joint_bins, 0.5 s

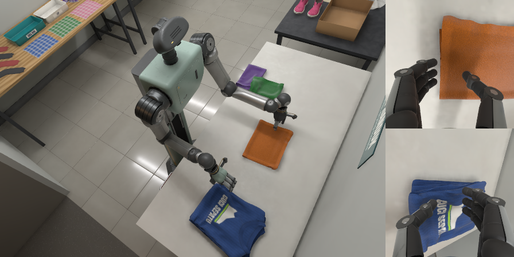R joints -13 -8 8 129 -3 -90 -9, 459 -254 953, 44 2 -90, 90 2 44, 50, tips 0 -35 145, 23 33 147, 0 33 147, -23 33 147. L joints 18 5 -6 82 57 -103 40, 542 280 856, 3 -8 -100, 2 -100 8, 50, tips 0 35 145, 23 -33 147, 0 -33 147, -23 -33 147. Torso joints 865. Base. Camera 697 -641 2266, -38 39 -84, 84 52 -14

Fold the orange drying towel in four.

128 128 128 128 128 128 128 102 128 128 128 128 128 128 128 128 128 128 128 128 134 114 150 106 121 144 117 102 128 128 128 128 128 128 128 128 128 128 128 128 128 128 128 128
